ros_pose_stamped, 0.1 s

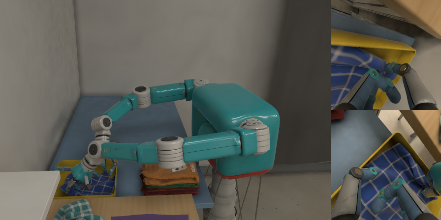R 578 40 62, 1 62 -78, 100 -7 -4, 33, tips 0 -23 123, -17 0 79, 0 23 123, -98 0 106. L 715 95 49, 58 -9 -81, 46 85 24, 0, tips 0 5 121, -17 0 79, 0 -9 123, -98 0 106. Base. Camera 607 1088 786, -24 -89 -38, -97 24 4
right_pose: {position: {x: 0.5775, y: 0.0395, z: 0.0623}, orientation: {x: -0.694, y: -0.641, z: -0.227, w: 0.237}}
right_gripper: {position: 0.0333}
right_thumb: {thumb_x: 0.0000, thumb_y: -0.0235, thumb_z: 0.1235}
right_index: {index_x: -0.0172, index_y: 0.0000, index_z: 0.0787}
right_middle: {middle_x: 0.0000, middle_y: 0.0232, middle_z: 0.1232}
right_ring: {ring_x: -0.0982, ring_y: 0.0000, ring_z: 0.1062}
left_pose: {position: {x: 0.7146, y: 0.0952, z: 0.0492}, orientation: {x: 0.267, y: 0.912, z: 0.040, w: 0.308}}
left_gripper: {position: 0.0005}
left_thumb: {thumb_x: 0.0000, thumb_y: 0.0049, thumb_z: 0.1208}
left_index: {index_x: -0.0171, index_y: 0.0000, index_z: 0.0793}
left_middle: {middle_x: 0.0000, middle_y: -0.0090, middle_z: 0.1234}
left_ring: {ring_x: -0.0983, ring_y: 0.0000, ring_z: 0.1061}
base: {forward: 0.0000, left: 0.0000, turn_left: 0.000}

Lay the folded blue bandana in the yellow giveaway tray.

right_pose: {position: {x: 0.5748, y: 0.0419, z: 0.0612}, orientation: {x: -0.693, y: -0.641, z: -0.216, w: 0.251}}
right_gripper: {position: 0.0326}
right_thumb: {thumb_x: 0.0000, thumb_y: -0.0231, thumb_z: 0.1231}
right_index: {index_x: -0.0173, index_y: 0.0000, index_z: 0.0795}
right_middle: {middle_x: 0.0000, middle_y: 0.0228, middle_z: 0.1232}
right_ring: {ring_x: -0.0981, ring_y: 0.0000, ring_z: 0.1067}
left_pose: {position: {x: 0.7147, y: 0.0953, z: 0.0490}, orientation: {x: 0.267, y: 0.912, z: 0.040, w: 0.308}}
left_gripper: {position: 0.0000}
left_thumb: {thumb_x: 0.0000, thumb_y: 0.0000, thumb_z: 0.1179}
left_index: {index_x: -0.0173, index_y: 0.0000, index_z: 0.0795}
left_middle: {middle_x: 0.0000, middle_y: -0.0005, middle_z: 0.1190}
